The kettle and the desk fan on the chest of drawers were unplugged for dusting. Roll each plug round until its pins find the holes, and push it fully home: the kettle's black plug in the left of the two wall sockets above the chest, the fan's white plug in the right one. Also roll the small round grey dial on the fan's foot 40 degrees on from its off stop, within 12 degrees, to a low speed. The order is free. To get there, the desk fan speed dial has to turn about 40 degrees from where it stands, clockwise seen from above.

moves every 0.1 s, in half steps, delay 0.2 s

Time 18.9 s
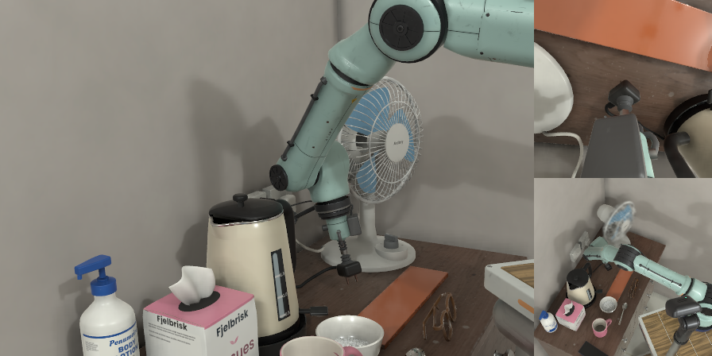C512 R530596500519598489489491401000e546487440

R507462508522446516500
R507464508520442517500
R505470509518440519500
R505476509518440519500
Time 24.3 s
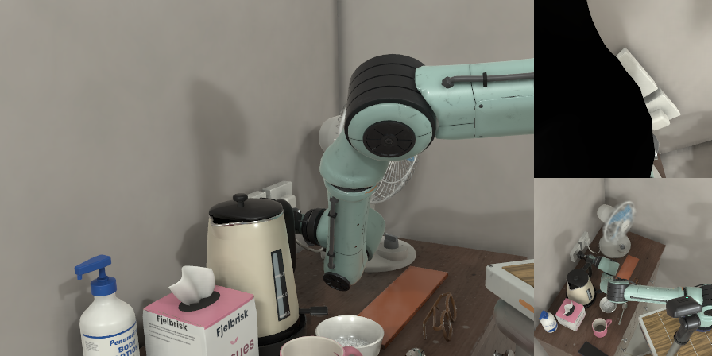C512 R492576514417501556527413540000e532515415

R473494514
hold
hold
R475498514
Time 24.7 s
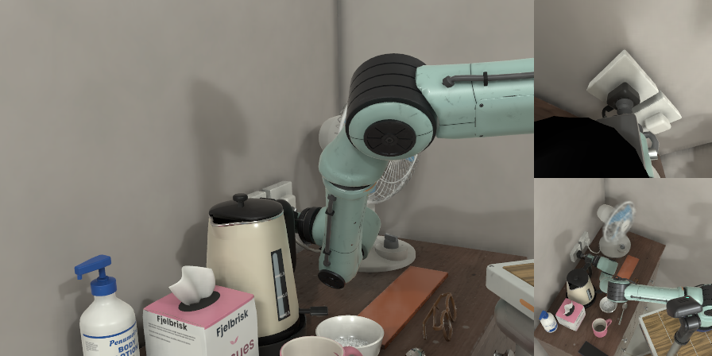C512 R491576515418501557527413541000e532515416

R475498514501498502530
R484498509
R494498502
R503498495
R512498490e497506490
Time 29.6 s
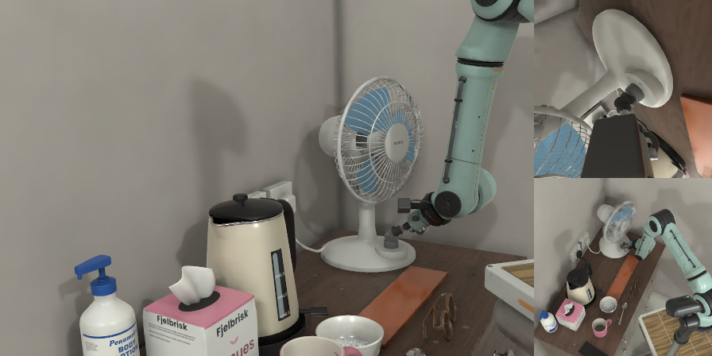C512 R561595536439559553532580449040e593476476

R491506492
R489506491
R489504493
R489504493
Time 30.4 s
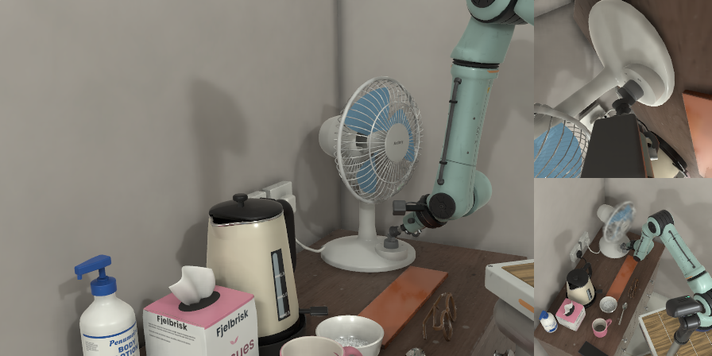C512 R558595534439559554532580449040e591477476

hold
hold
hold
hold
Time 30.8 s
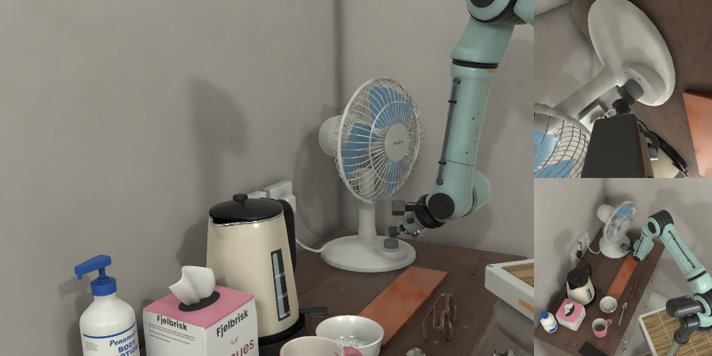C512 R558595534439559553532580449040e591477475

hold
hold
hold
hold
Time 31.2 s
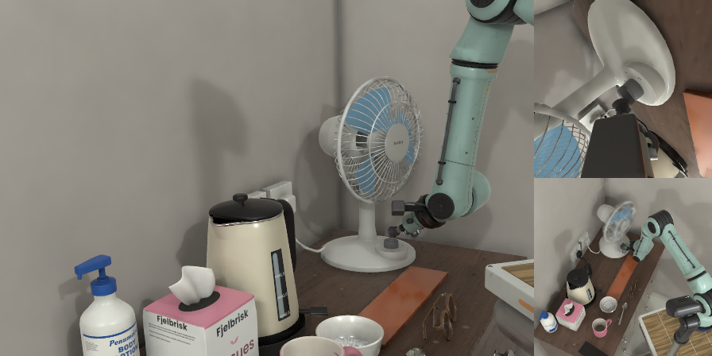C512 R557595534439559553532580449040e590477475

hold
hold
hold
hold
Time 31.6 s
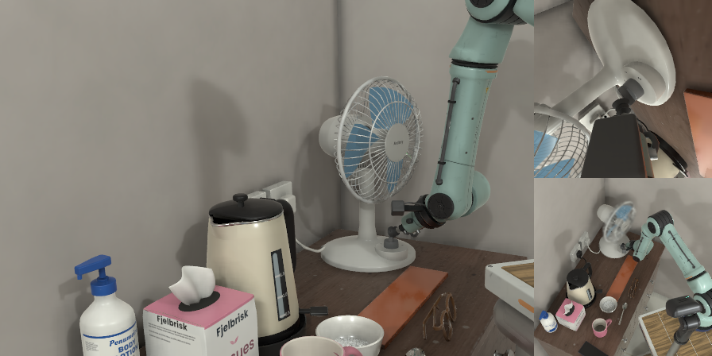C512 R557595534439559553532580449040e590477475

hold
hold
hold
hold
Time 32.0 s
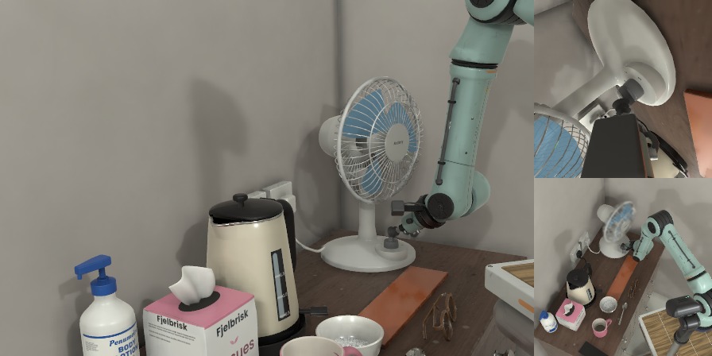C512 R557595534439559553532580449040e590477475

hold
hold
hold
hold
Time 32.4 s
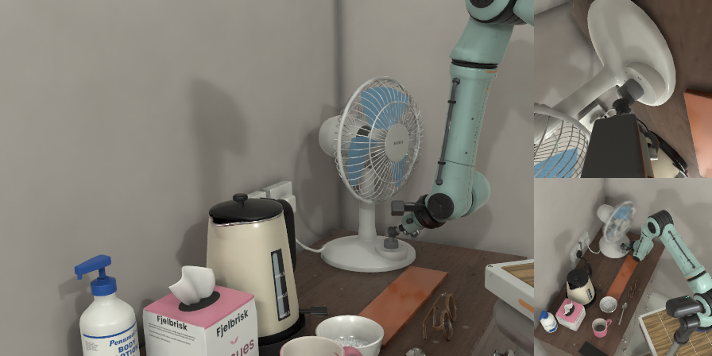C512 R557595534439559553532580449040e590477475

hold
hold
hold
R499504496
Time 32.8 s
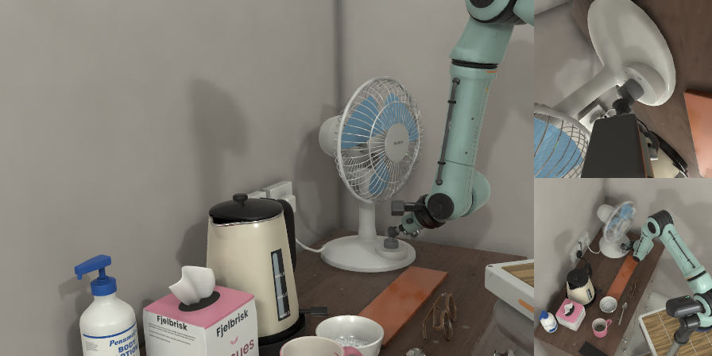C512 R557595534439559553532580449040e590477475

hold
hold
hold
hold
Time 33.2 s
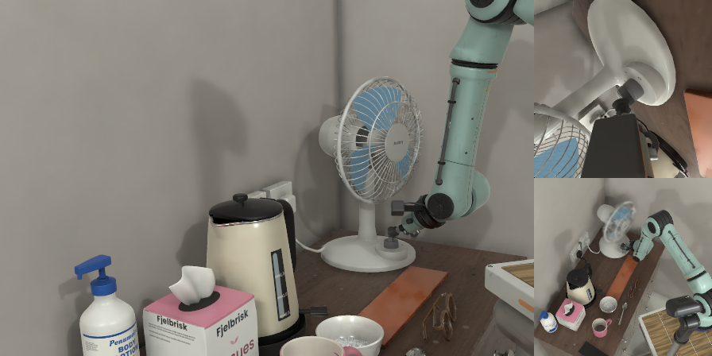C512 R557595534439559553532580449040e590477475

hold
hold
hold
hold
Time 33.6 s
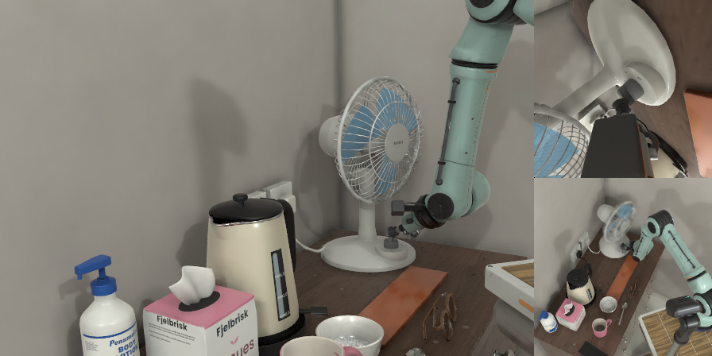C512 R557595534439559553532580449040e590477475

hold
hold
hold
hold
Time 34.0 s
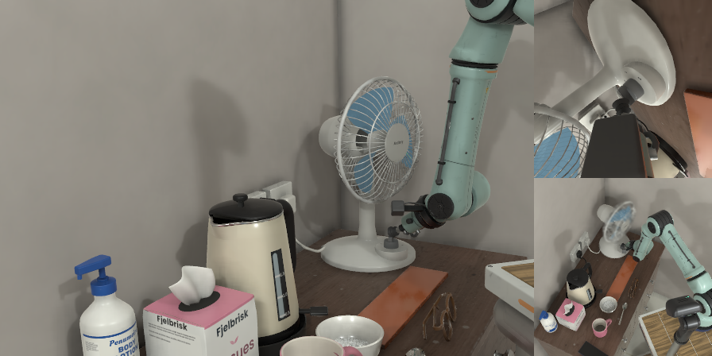C512 R557595534439559553532580449040e590477475

hold
hold
R503492497
R506480498
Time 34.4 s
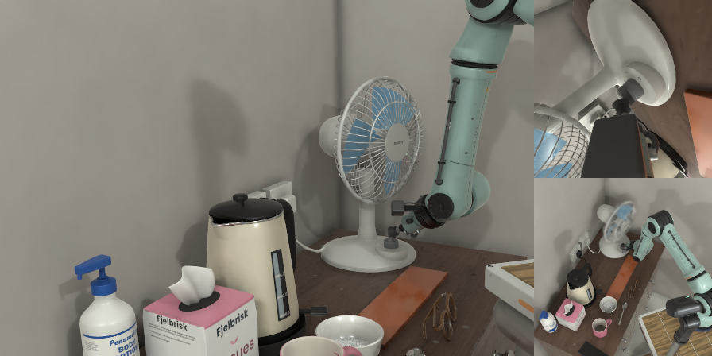C512 R557595534439559553532580449040e590477475

R502472499
R496470499
R487484498e489490491
R477500499e479506492
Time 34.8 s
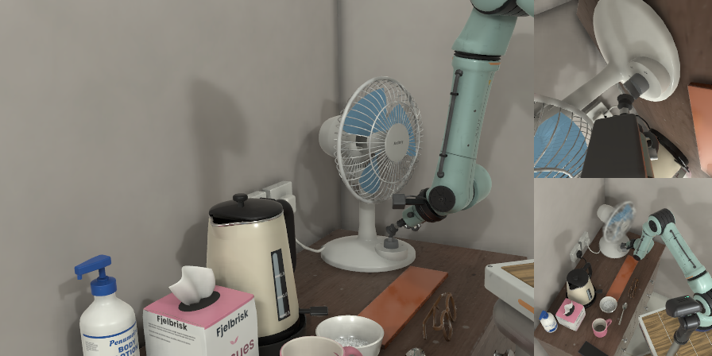C512 R557591534439559553532580449040e592474475

R475508499
R479512498
R487516498
R495518497
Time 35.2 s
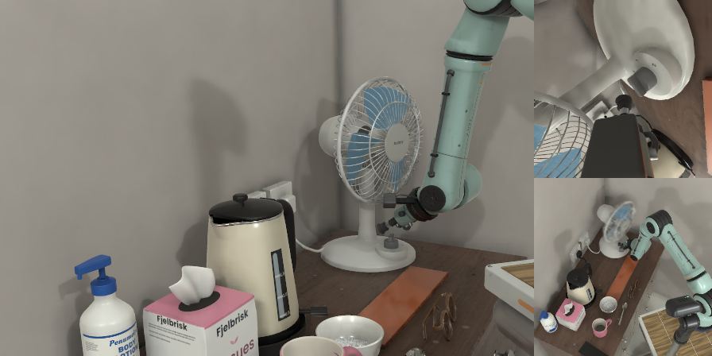C512 R553591534439559553532580449040e588474473

R503514497
R507510496
R506504494
R506500494
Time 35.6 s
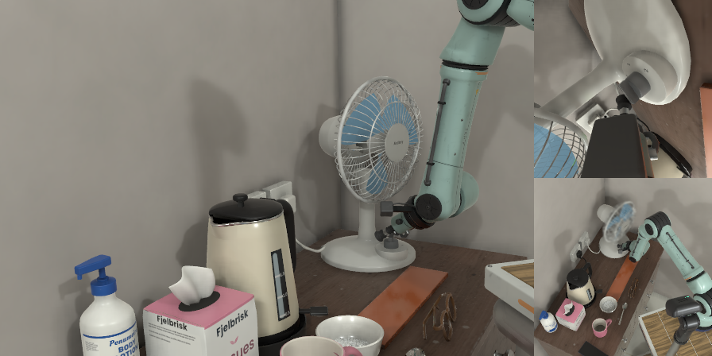C512 R552595534439559553532580449040e587478474

R506498494
R506498494
R507496496
R507498496
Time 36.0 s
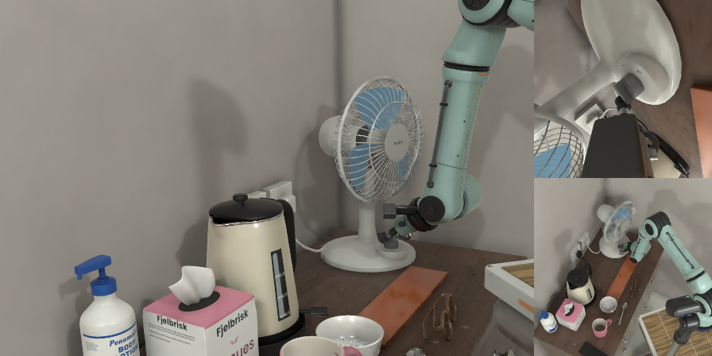C512 R553596533439559553532580449040e587478474

R505498496
hold
hold
R502498499
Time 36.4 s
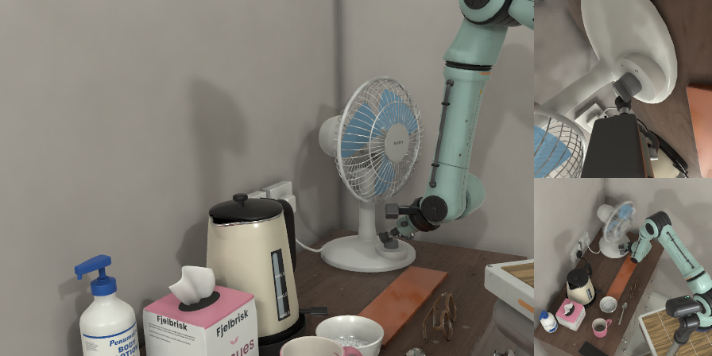C512 R554596532439559553532580449040e588478474

hold
hold
hold
hold
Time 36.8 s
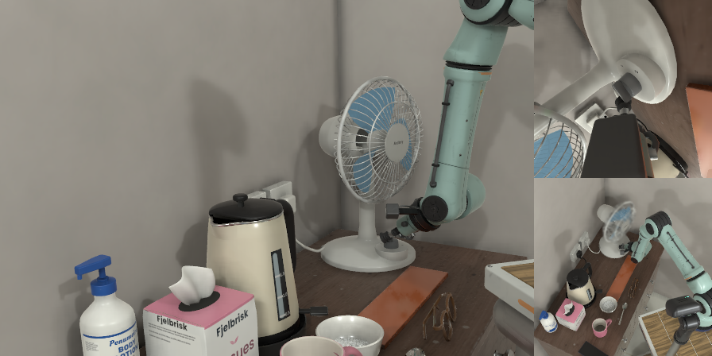C512 R554596532439559553532580449040e588478474

hold
hold
hold
hold
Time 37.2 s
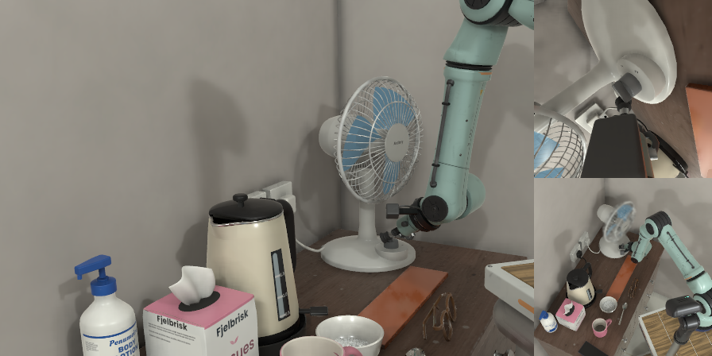C512 R554596532439559553532580449040e588478474

hold
hold
hold
hold
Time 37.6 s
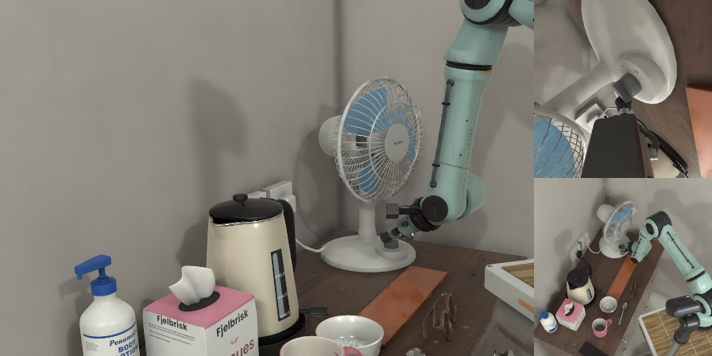C512 R554596532439559553532580449040e588478474

hold
hold
hold
hold
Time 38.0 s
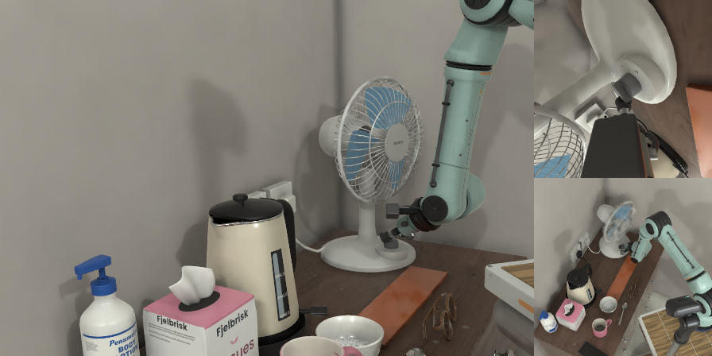C512 R554596532439559553532580449040e588478474

hold
hold
hold
hold
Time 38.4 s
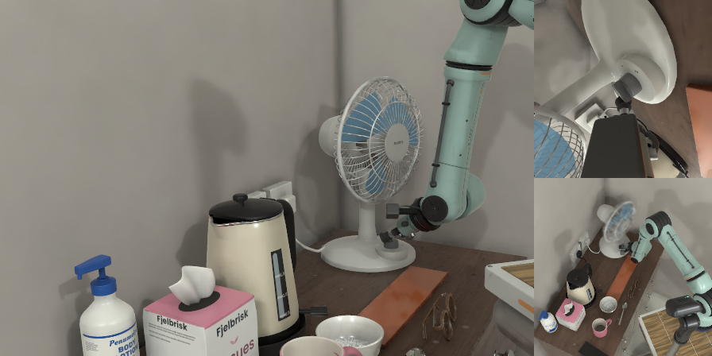C512 R554596532439559553532580449040e588478474

hold
hold
hold
hold
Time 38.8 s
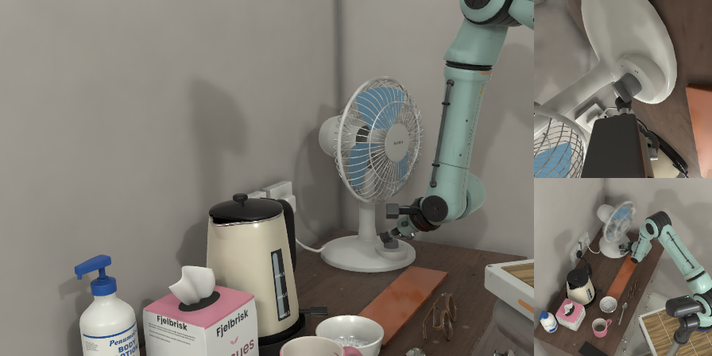C512 R554596532439559553532580449040e588478474

hold
hold
hold
hold
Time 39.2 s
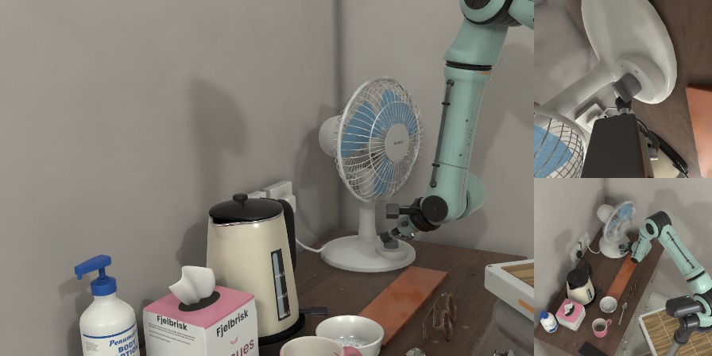C512 R554596532439559553532580449040e588478474

hold
hold
hold
hold
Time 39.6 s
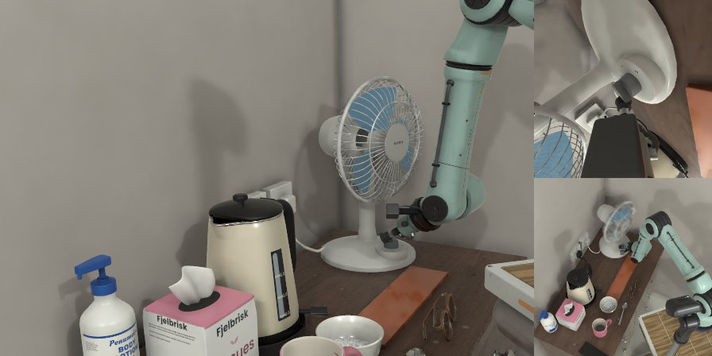C512 R554596532439559553532580449040e588478474

hold
hold
hold
R498488501
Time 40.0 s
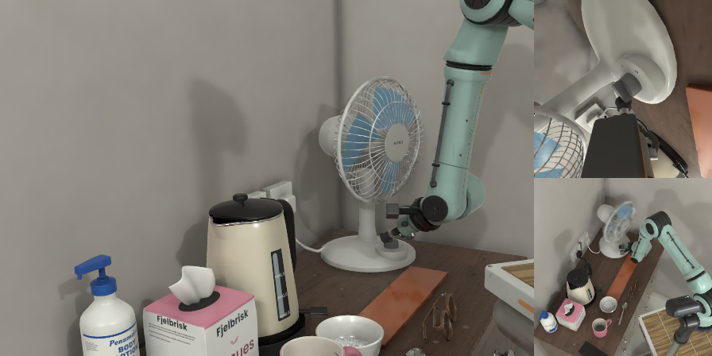C512 R554596532439559553532580449040e588478474

R496478501500502500500
R496480499501508498500
R498488501503516495500e461492474
R501494502505524490500
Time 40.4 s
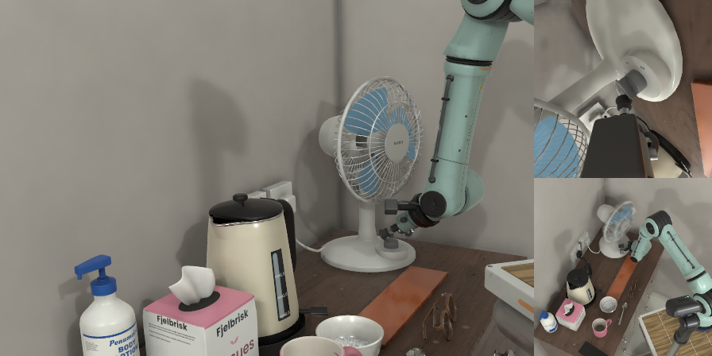C512 R554593533440559554532580448040e588476474

R503496503507532488500
R503496503508540485500
R505494503510542484500
R503494503510542484500
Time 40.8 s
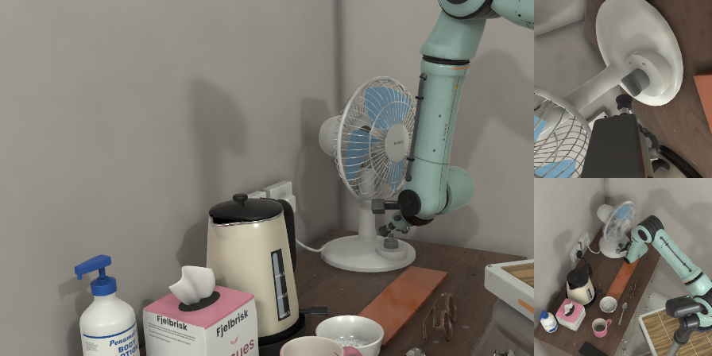C512 R554592534457560567527579446040e577475467

R506496505510544484500e402540419
R504496501508540485500e406550416
R502494501507534488500e421554419
R502496501505528490500e441550436
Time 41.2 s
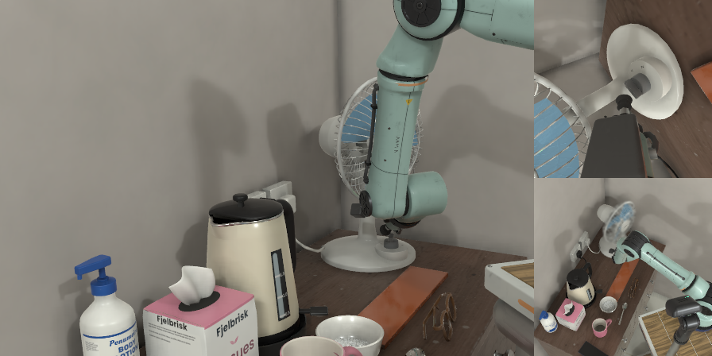C512 R555592535488559580518581444040e557481452

R498502499504518493500e461542455
R499508498501508498500e479530479
R503510497e493518496
R506512498e499514504
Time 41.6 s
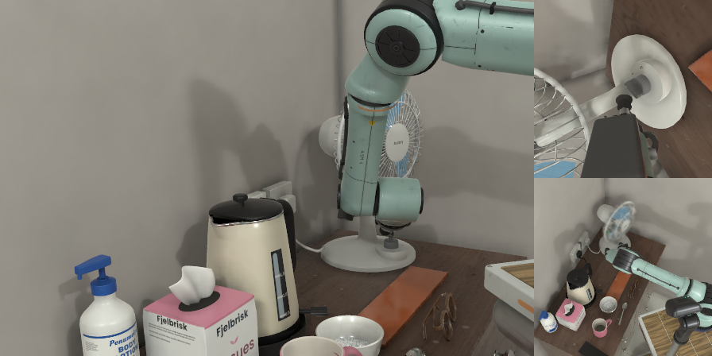C512 R555593535505556582514581444040e544491439

R506512498e502512506
R510510497e502508506
R513506496e504504507
R513506496e505502509
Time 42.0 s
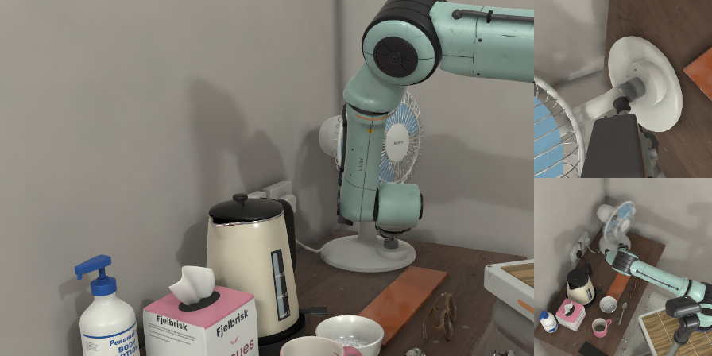C512 R555595535506556583513582444040e543494439

R514508498e505502509
Re504504507
hold
hold
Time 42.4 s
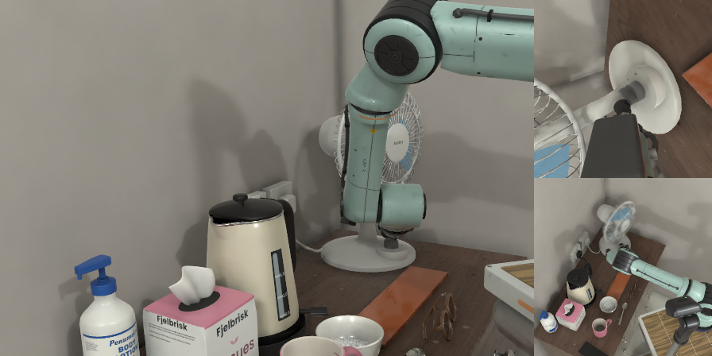C512 R557595535506556583513582444040e544493439

hold
hold
hold
hold
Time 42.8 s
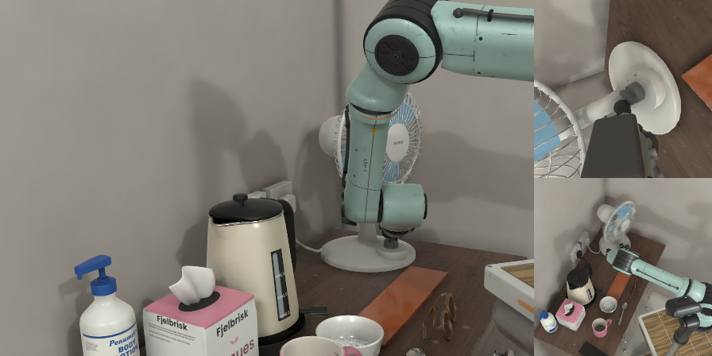C512 R557595535506556583513582444040e544493440

hold
hold
hold
hold
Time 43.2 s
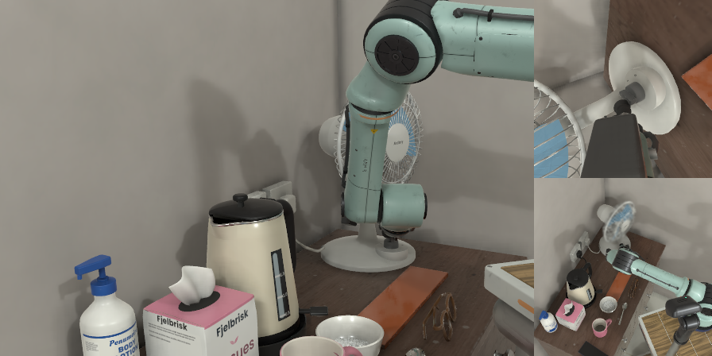C512 R557595535506556583513582444040e544493440

hold
hold
hold
hold
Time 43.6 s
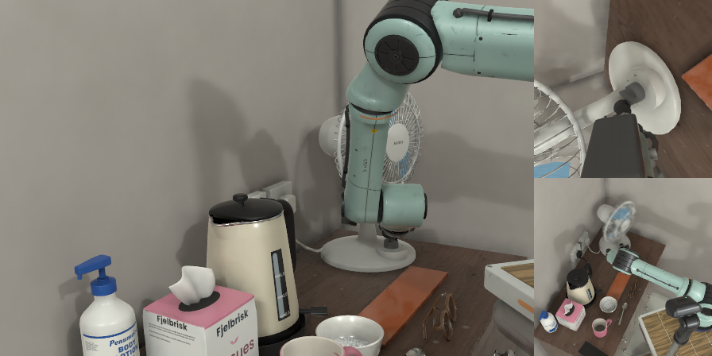C512 R557595535506556583513582444040e544493440

hold
hold
hold
hold
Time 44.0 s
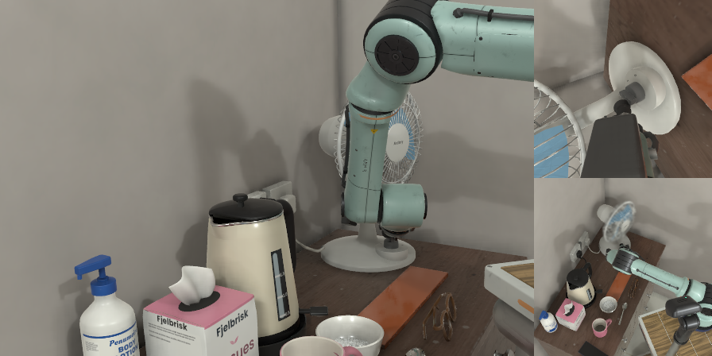C512 R557595535506556583513582444040e544493440

hold
hold
hold
hold
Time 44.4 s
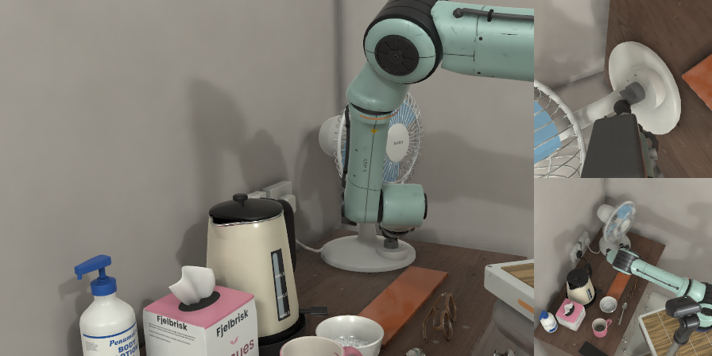C512 R557595535506556583513582444040e544493440

hold
hold
hold
hold
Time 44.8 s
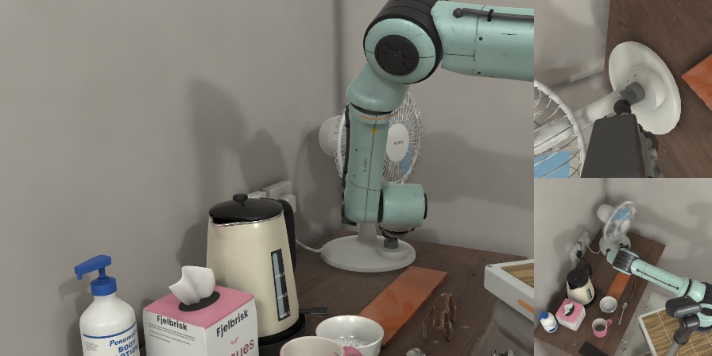C512 R557595535506556583513582444040e544493440

hold
hold
hold
hold
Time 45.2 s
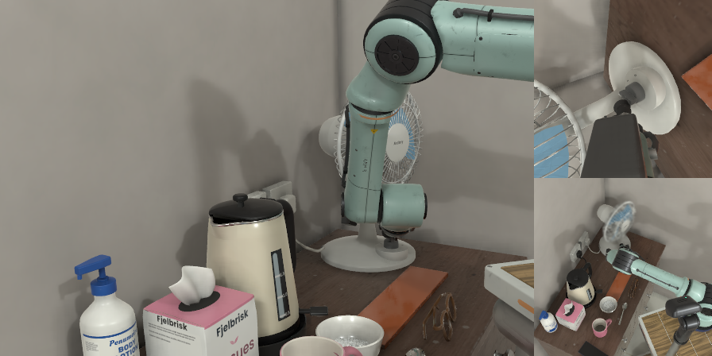C512 R557595535506556583513582444040e544493440

hold
hold
hold
hold
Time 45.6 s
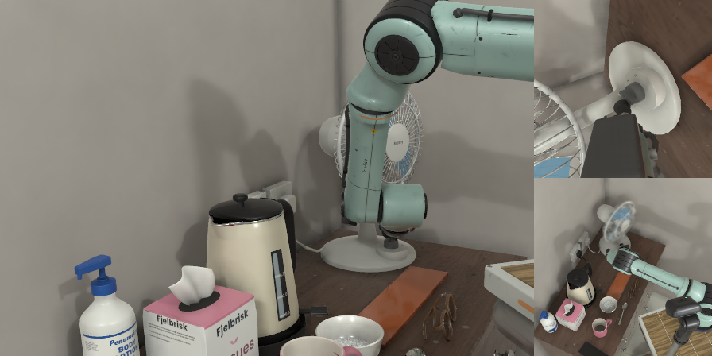C512 R557595535506556583513582444040e544493440

hold
hold
hold
R501494498
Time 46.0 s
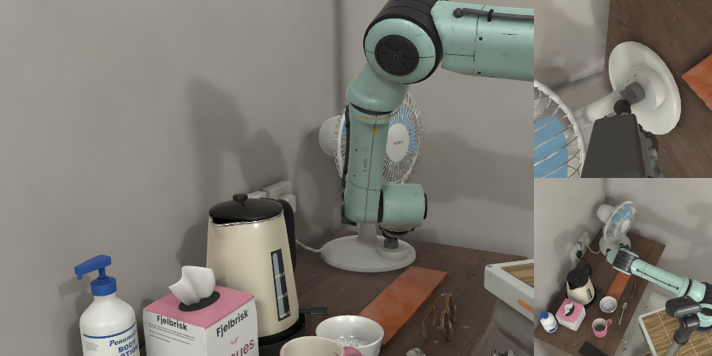C512 R557595535506556583513582444040e544493440

R496482495
R495470491
R497462482
R497456463502500499500
